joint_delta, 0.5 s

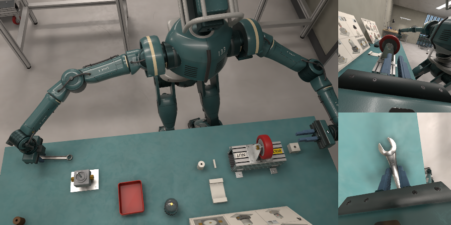R joints 54 88 -77 39 -73 75 53, 247 -777 12, 1 0 -100, -97 25 -1, 20. L joints 62 56 -67 54 -12 101 -100, 490 307 177, -12 -99 3, -99 12 -2, 17. Torso joints 331. Base. Camera 777 -345 1204, -45 14 -88, 25 97 2

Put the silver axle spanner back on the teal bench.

R501503501506495503504514 B500500500
